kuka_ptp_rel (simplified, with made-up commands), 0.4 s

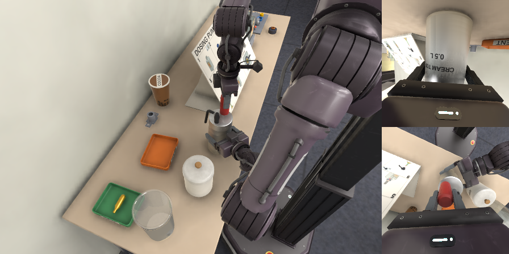R joints 92 7 -107 111 -73 -5 160, 317 25 254, 0 0 -100, -56 83 0, 33. L joints 8 37 -99 89 60 0 36, 325 44 96, 83 -50 -27, 51 86 0, 89. Torso joints 945. Base. Camera 105 589 853, 34 -53 -78, -87 -50 -4

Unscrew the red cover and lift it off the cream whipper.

R: PTP_REL {A1 3.43, A2 -1.26, A3 -2.84, A4 0.65, A5 3.49, A6 2.15, A7 -27.47}
R: GRIP(23.0)
L: PTP_REL {A1 0.00, A2 0.06, A3 -0.01, A4 0.10, A5 0.02, A6 -0.01, A7 -0.04}
L: GRIP(79.0)
